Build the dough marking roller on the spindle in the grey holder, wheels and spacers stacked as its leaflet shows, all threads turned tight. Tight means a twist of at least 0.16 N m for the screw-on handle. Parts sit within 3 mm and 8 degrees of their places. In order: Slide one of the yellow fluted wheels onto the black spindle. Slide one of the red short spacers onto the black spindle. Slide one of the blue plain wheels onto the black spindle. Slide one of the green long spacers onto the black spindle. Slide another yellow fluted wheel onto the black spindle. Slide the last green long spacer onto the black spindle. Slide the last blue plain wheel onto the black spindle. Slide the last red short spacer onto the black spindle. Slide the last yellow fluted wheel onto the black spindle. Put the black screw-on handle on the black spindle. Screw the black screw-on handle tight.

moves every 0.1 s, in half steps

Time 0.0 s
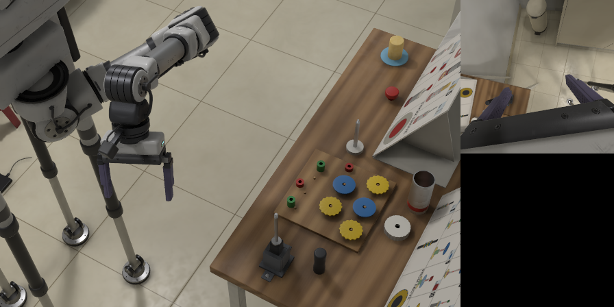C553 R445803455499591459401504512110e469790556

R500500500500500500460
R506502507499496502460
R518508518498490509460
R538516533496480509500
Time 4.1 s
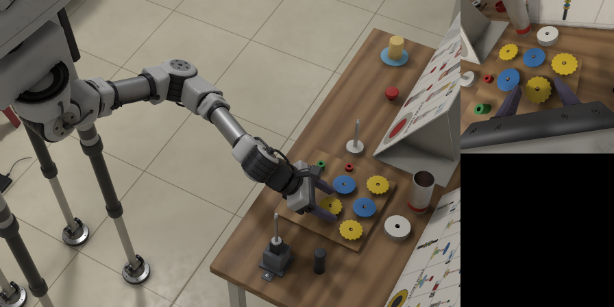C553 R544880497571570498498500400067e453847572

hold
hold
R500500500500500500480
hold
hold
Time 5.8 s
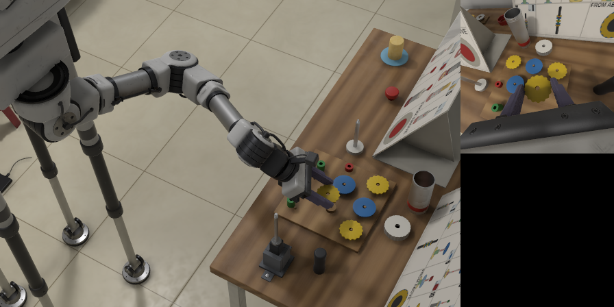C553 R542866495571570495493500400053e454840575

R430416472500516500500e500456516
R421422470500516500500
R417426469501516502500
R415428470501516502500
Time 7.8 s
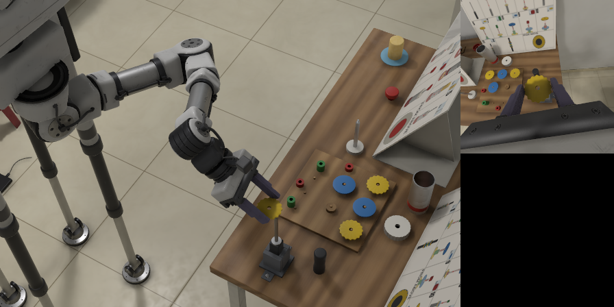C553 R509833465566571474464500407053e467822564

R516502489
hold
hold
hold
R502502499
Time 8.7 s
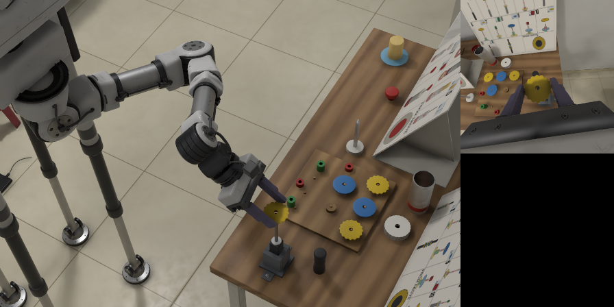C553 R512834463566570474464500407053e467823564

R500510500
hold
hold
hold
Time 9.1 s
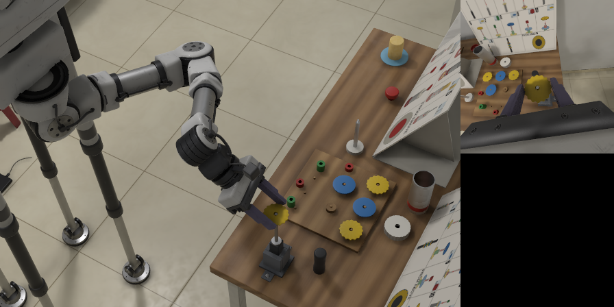C553 R512836463566570474464500407053e467824564

R500516500
R500536500
R500558500
R502570499
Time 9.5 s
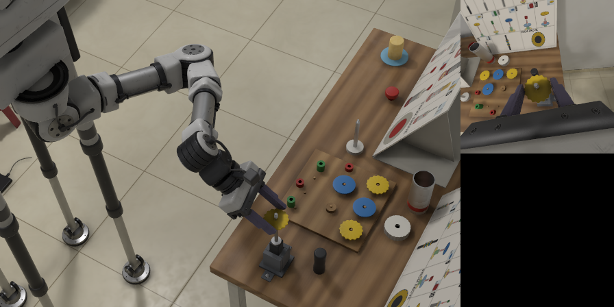C553 R512841463566570474464500407053e465828565

R502576501
R501574502
R498560501
R500544500
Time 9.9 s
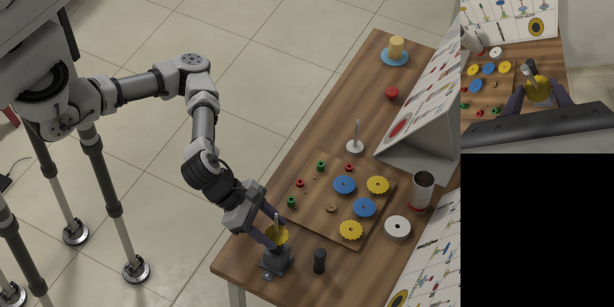C553 R512857463566570474464500407053e462836566

R500526500
R500512500500500500513
hold
hold
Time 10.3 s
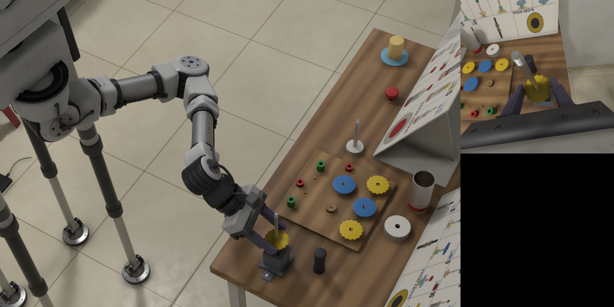C553 R512861463566570474464500407053e461838566

hold
hold
hold
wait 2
R485484506
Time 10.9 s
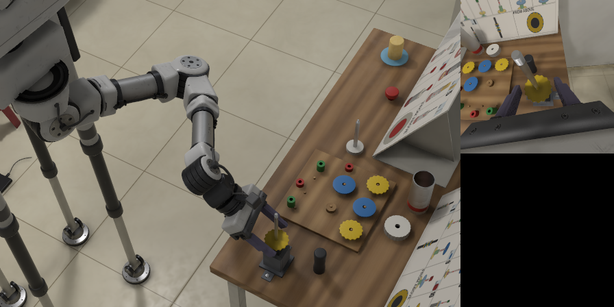C553 R512861463566570474464500407066e461838566

R471468514
R460456536
R463454560500498500466
R487478587501494502500e448488567
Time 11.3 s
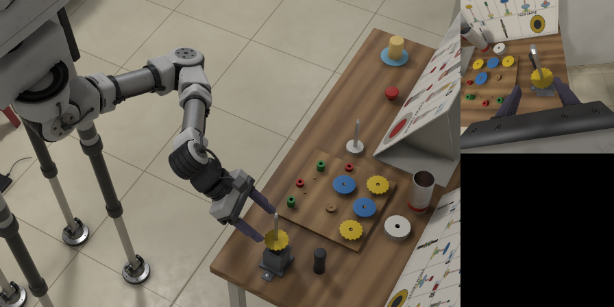C553 R505853471566570474464500407066e458835573

R516504601501492502500e430498576
R537522608502490501500
R543526608502490501500
R543528608501486502500
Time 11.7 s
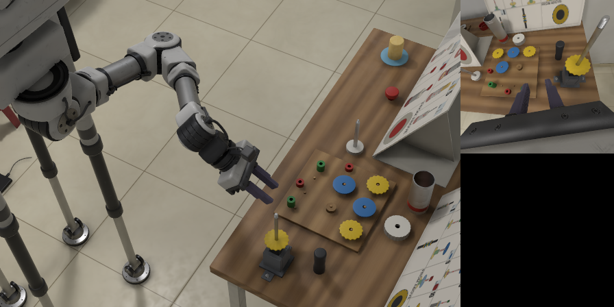C553 R510855492567571479470500405032e443836587

R544530606501484502500
R549540599501482502500
R549550584501480502500
R540552553501482502500
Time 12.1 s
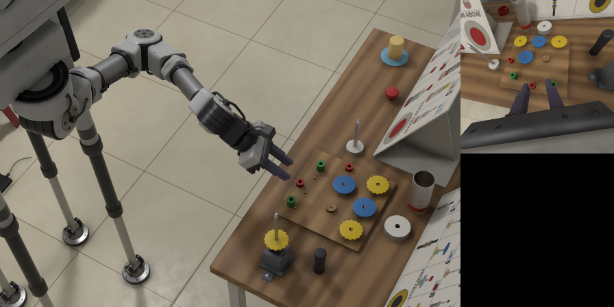C553 R520864513568572488483500402032e431840593

R529542523501488502500
R516524504501494502500
R506508500
hold
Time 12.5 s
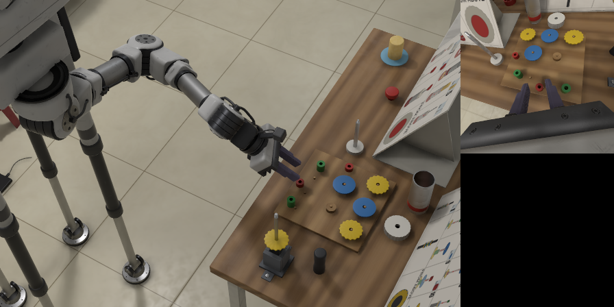C553 R524870515568573492488500401032e432843592

hold
R506512498
R512524499
R514536498
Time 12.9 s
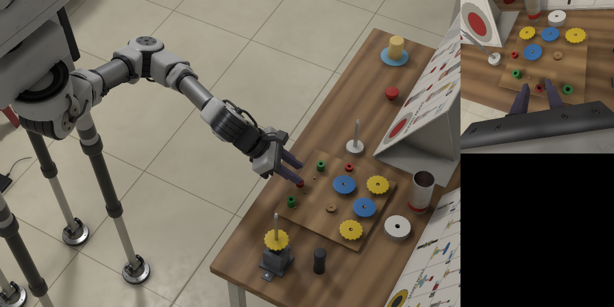C553 R526873515568573492488500401032e432844591

R515540500
R508536500
R504526499e498508499
R500514500e498502501
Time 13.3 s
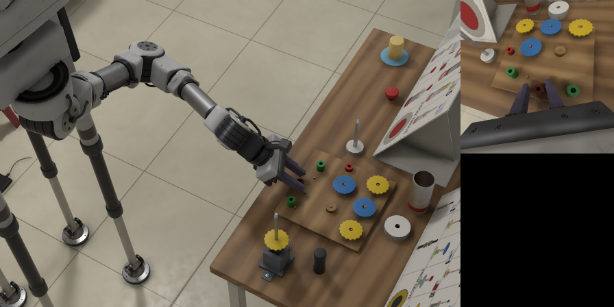C553 R528880515568573492488500401032e432847590

hold
R500500500
R500500500500498500481
hold
hold
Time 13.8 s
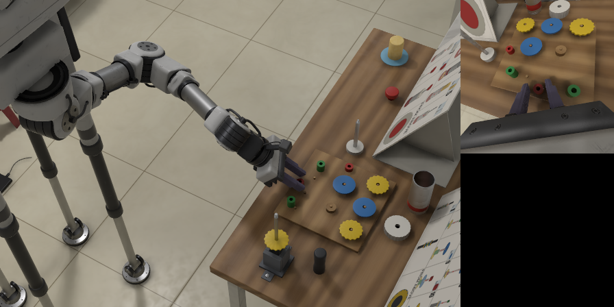C553 R528880515568573493489500401026e432847590

hold
hold
hold
R500500500500500500493
R500500500500500500504
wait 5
R500484500
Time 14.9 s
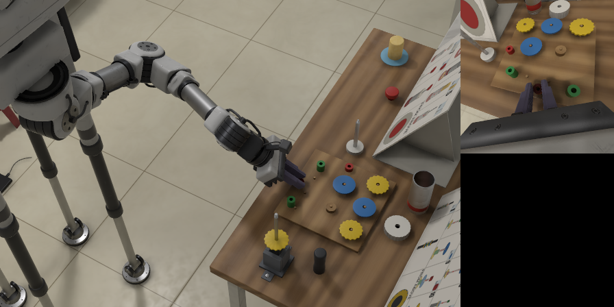C553 R528880515568573493489500401018e432847590

R499464498500502500500
R498444494500504500500
R495430489500506500500
R487420470500508500500
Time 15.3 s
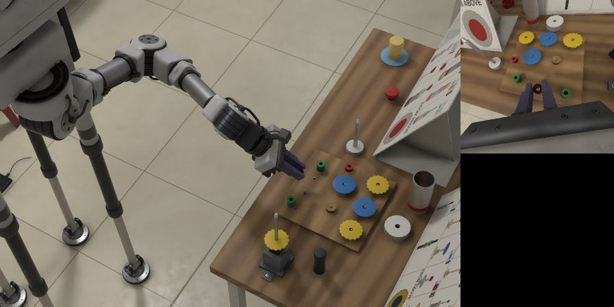C553 R527867514568573490486500401018e434842591

R477416455500508500500
R469420440500510500500
R463426434500510500500
R458432431500510500500e545456481
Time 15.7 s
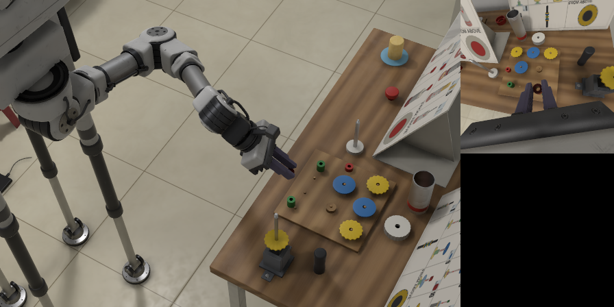C553 R520851501567573486479500402018e442834589

R455434430500510500500
R453434430500510500500
R455436428500510500500
R458438425500510500500
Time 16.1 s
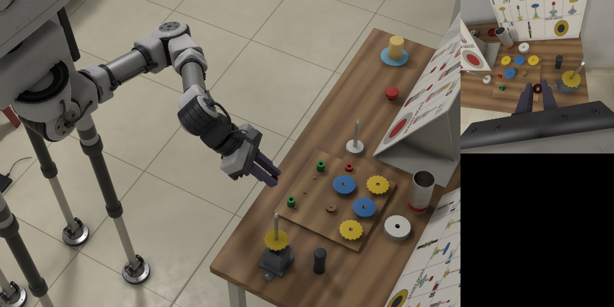C553 R510837486566573481472501404018e452824582

R461442422500512500500
R474458416498512501500
R490476413498510501500
R503496429500506500500
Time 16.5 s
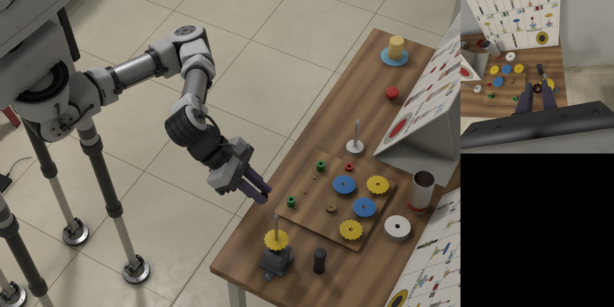C553 R506829471564573476465500406018e464816570

R509508452500504500500
R508508477
hold
hold
hold
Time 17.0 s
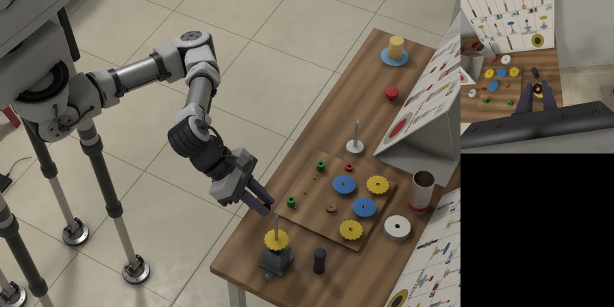C553 R507831464564573475464500407018e467816565

R510502497
R520502496
R526502495
R521502494
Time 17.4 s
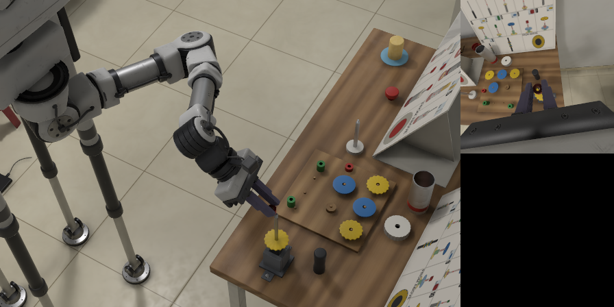C553 R510831464564573475464500407018e468816564

R513504496
R504508499
R501510502499500498500
R500508500
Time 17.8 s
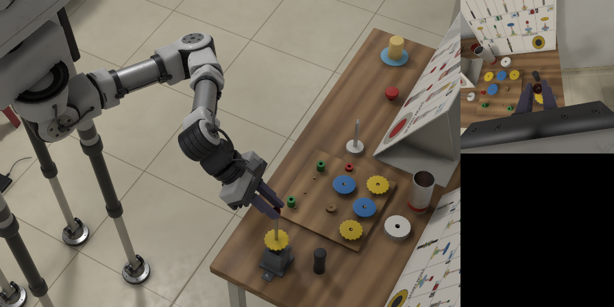C553 R512832463564573475464500407018e468817564

R500506500
hold
hold
hold
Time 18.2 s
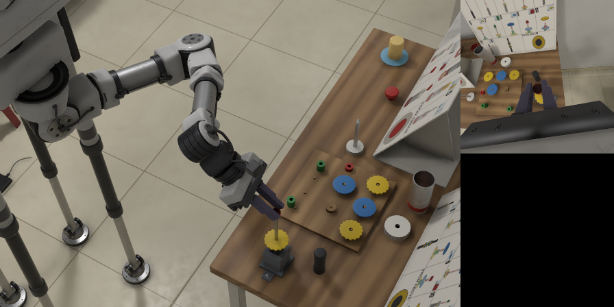C553 R512833463564572475464500407018e467817564

R500514500
R500534500
R500554500
R502566501
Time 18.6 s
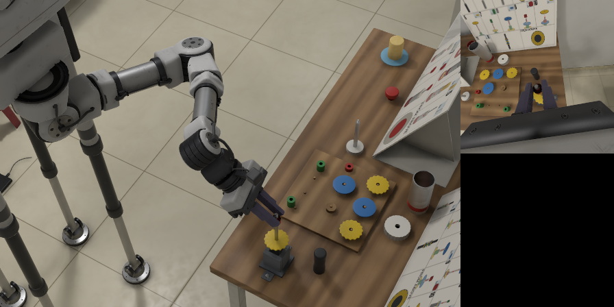C553 R512841463564572475464500407018e467821565

R502572501
R500570500
R498558501
R500542500
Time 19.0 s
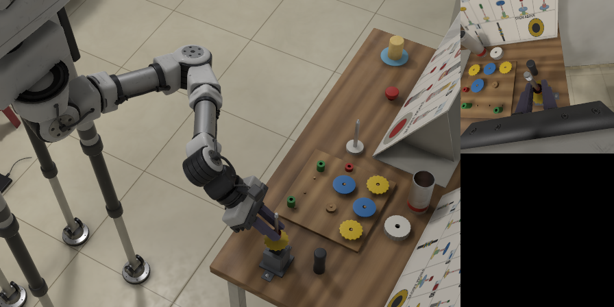C553 R512854463564572475464500407018e464829566

R500524500
R500512500500500500514
hold
hold
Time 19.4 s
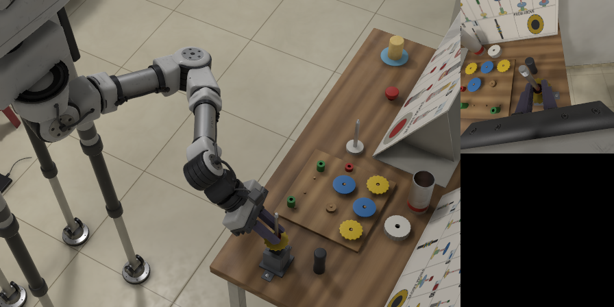C553 R512857463564572475464500407018e464831566

hold
hold
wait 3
R487486506
R472470512
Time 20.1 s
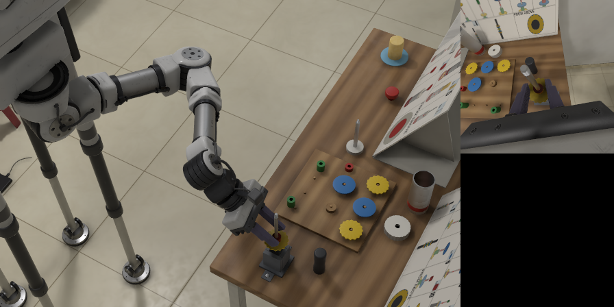C553 R511856464564572475464500407032e464830567

R458454528500496500500
R455448548500492500534
R477468575500490500500
R508494595500488500500
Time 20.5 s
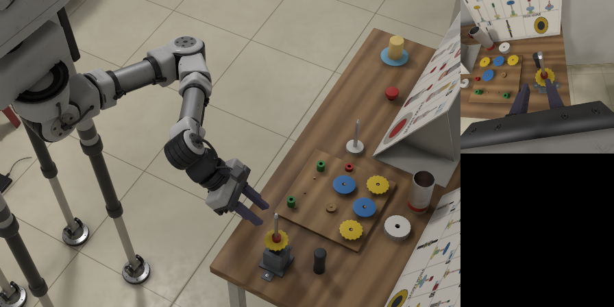C553 R504847473566572478468500405032e459827574

R537512602500486500500e435508566
R552522596499486498500e439512555
R566528587499486498500e449514541
R574530579499486498500
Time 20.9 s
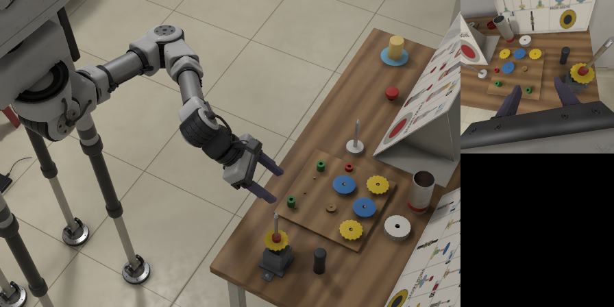C553 R514851493568571484477500403066e446830586

R580528571501486498500
R587528565501486498500
R590530556499486498500
R594534544499488498500
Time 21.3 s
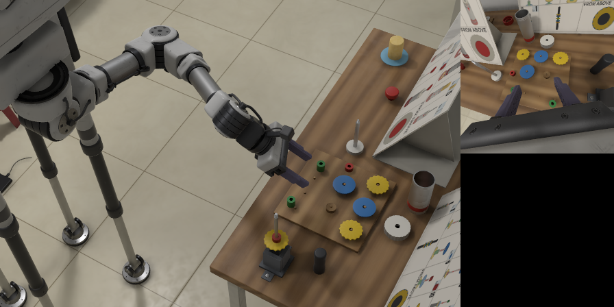C553 R532857507570571491487500401066e444833588

R590544533499488498500
R583552522499488498500
R561548510499490498500
R537538504501492498500
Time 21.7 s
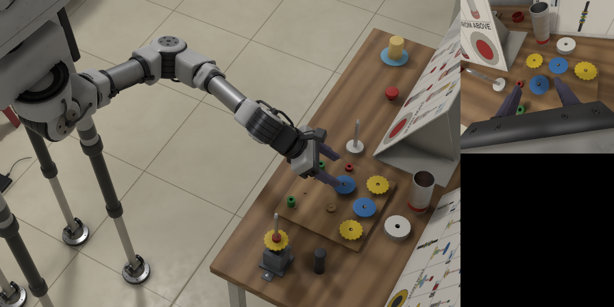C553 R549868512571570497495500400066e448837582

R516520500
hold
hold
hold
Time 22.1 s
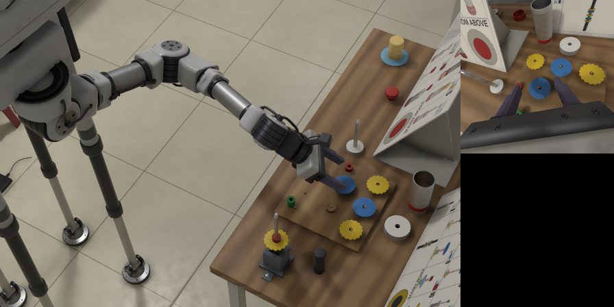C553 R551870512572570498497500400066e449838581

R506512500
R512526499
R514536498
R512538499
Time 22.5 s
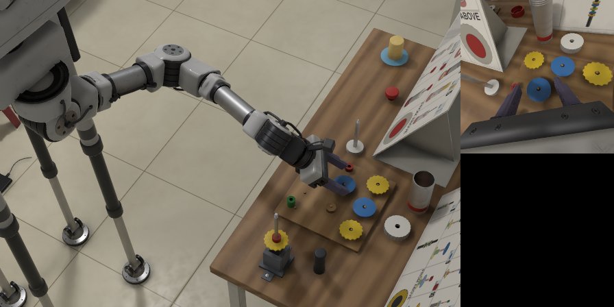C553 R553876512572570498497500400066e450840579

R508534500e499510496
R504528499
hold
R500504500
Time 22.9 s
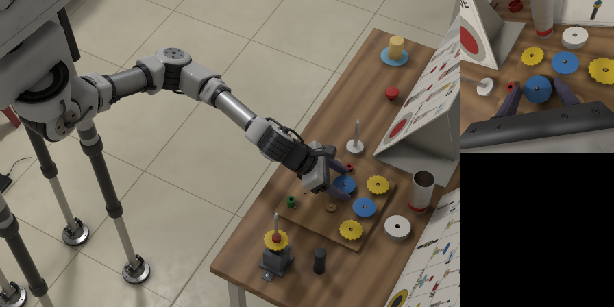C553 R554881512572570498497500400066e450842579

R500500500
R500500500500500500481
hold
R500500500
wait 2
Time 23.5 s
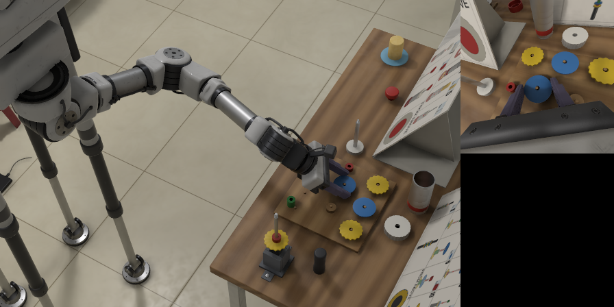C553 R554880512572570498497500400053e450842579

hold
hold
R500500500500500500491
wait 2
R500482500
R499460498
R494436493500504500500
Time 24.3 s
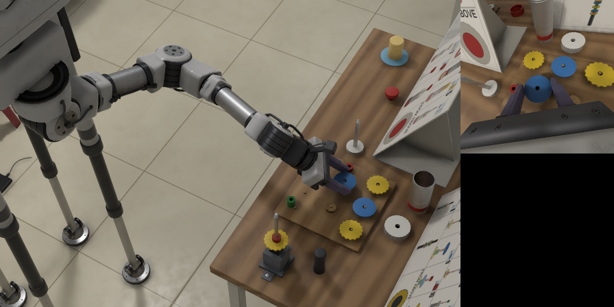C553 R554877512572570498497500400053e450840579

R485422485500506500500
R469416469498508501500
R453420451498510501500
R440426440500510500500
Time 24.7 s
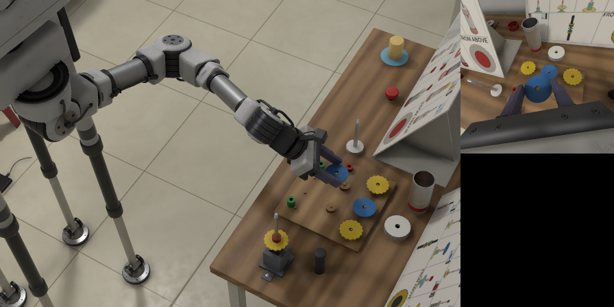C553 R546858504572570493491500400053e452833581

R433432438500510500500e512464499
R428438437500510500500e513464496
R426442438501510502500
R426442436501510502500
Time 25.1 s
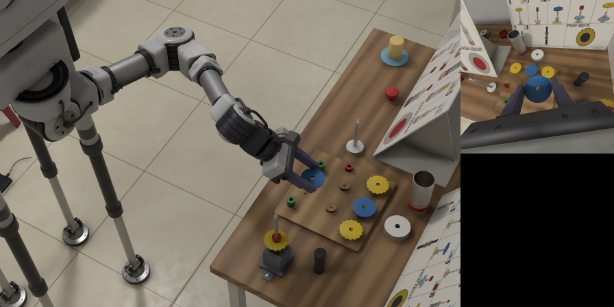C553 R533846493571570489484500401053e455826579

R426442436500510500500
R427444433500510500500
R430448428500510500500
R439460417501510502500
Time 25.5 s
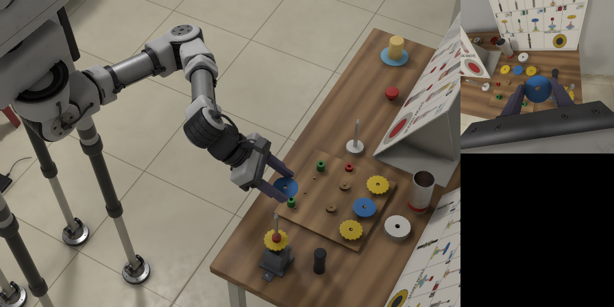C553 R516833477570569483476500403053e461819574

R452478412501510502500
R477500425500508500500
R496514449
R504512476498502501500
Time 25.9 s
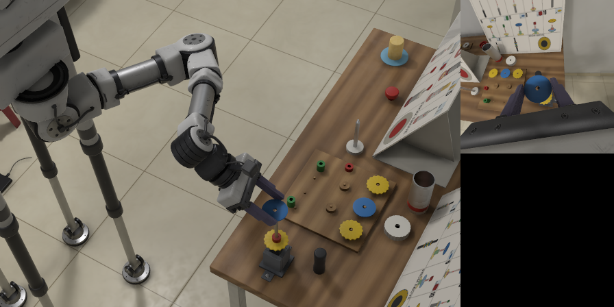C553 R511833463569570480472500404053e468816562

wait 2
R500500500
hold
R500502500
R502504501
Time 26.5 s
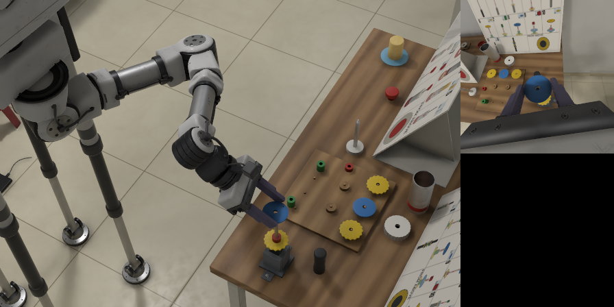C553 R511833463568570480472500404053e469817562

R502508501
R502508501
R500508500
R500508500
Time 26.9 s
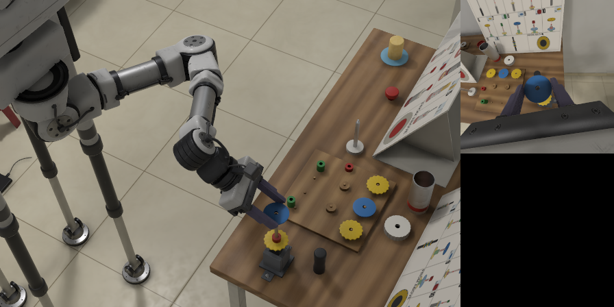C553 R512835463568570480472500404053e468817562

hold
hold
hold
R500522500
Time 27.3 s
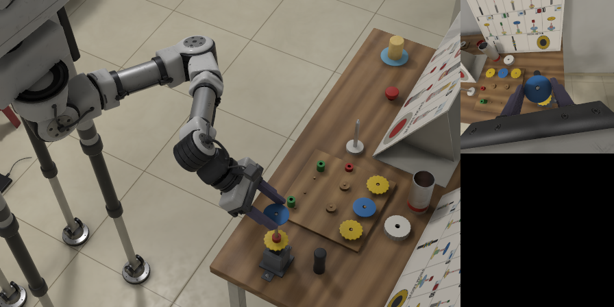C553 R512836463568570480472500404053e468818562

R500546500
R500570500
R501580502
R501572502
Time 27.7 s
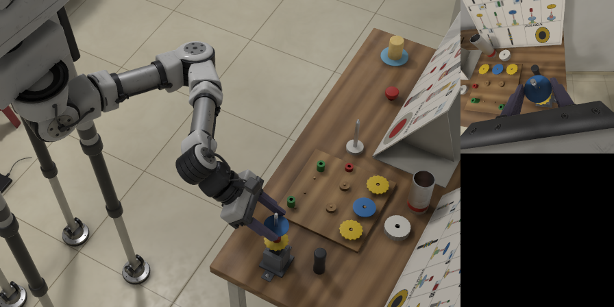C553 R512849463569570480472500404053e466825564

R500554500
R500532500
R500516500500500500513
hold
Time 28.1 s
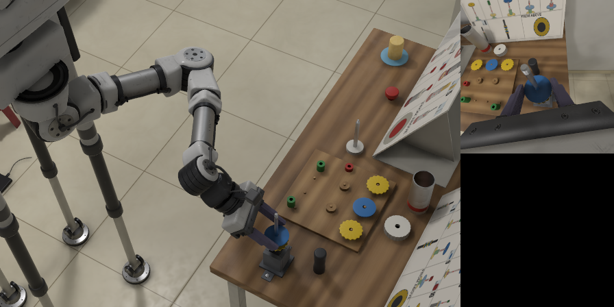C553 R512856463569570479472500404053e465829564

hold
hold
hold
hold
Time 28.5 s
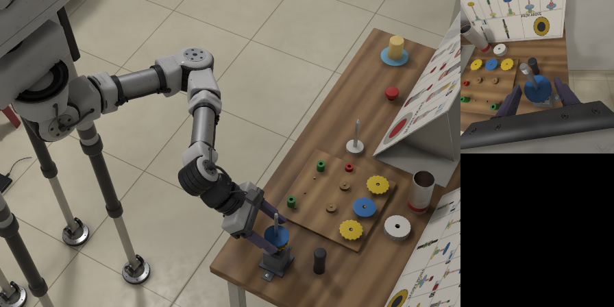C553 R512857463568570479472500404066e465829564

hold
hold
R487488504e500486508
R472474510e499480511
R453462526502498499500
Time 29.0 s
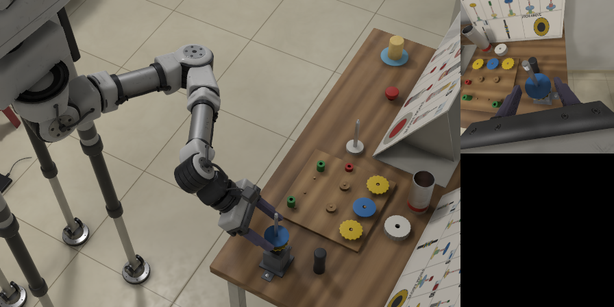C553 R509854464569570480472500404066e465827565

R443462541501496502466
R449486564501494504500
R468514586501494504500
R494532597501494504500
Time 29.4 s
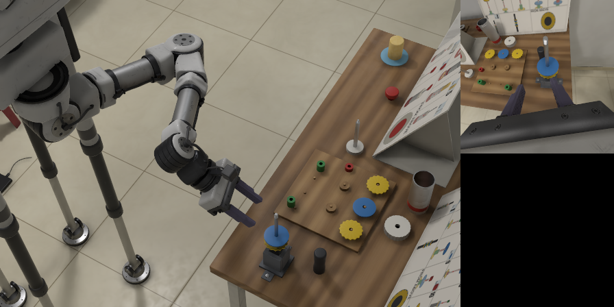C553 R499851477568571482475500403045e457827576

R514538596501494504500
R537542587501494504500
R555544578
R569546562501496502500
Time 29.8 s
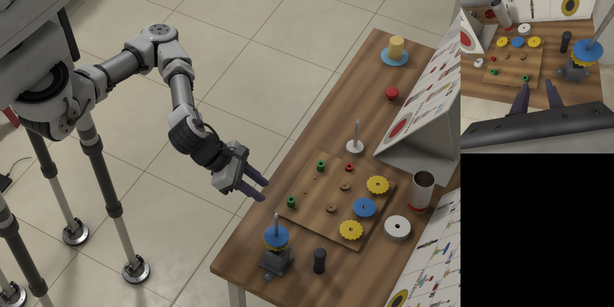C553 R506859495567572485479500402032e441832590

R571548544
R554542522
R533534507
R516518500e507498494
